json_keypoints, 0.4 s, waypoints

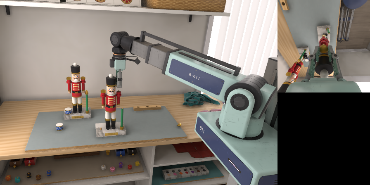R 418 -479 296, 0 0 -100, 0 100 0, 25. Base. Camera 585 594 705, -23 -89 -38, -97 23 6
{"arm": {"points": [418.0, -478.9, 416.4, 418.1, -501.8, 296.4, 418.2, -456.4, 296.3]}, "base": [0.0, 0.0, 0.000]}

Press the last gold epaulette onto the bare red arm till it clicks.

{"arm": {"points": [417.3, -478.9, 390.2, 418.3, -489.6, 270.3, 418.3, -469.6, 270.2]}}
